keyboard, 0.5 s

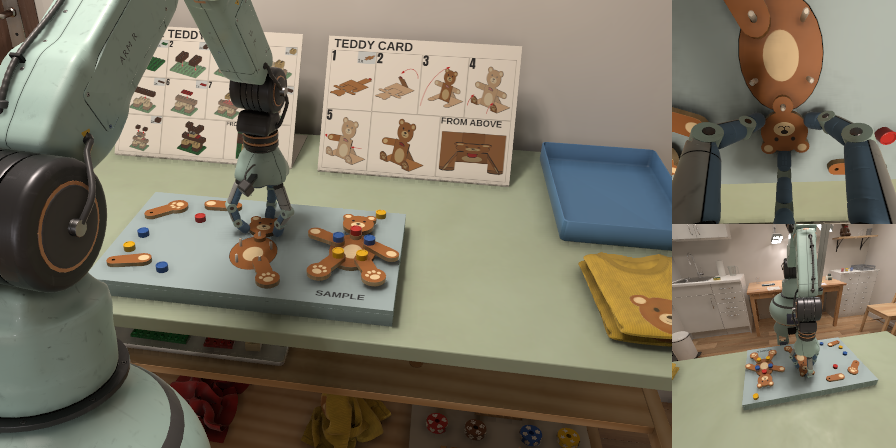R -121 609 1027, 0 100 0, -75 0 66, 52, tips 0 -33 146, 29 17 147, -30 18 146. Base. Camera 657, 1 51 86, 100 -1 0

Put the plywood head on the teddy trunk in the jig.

> f1 z12 thumb 0 -8 1 index 8 6 1 middle -8 5 1
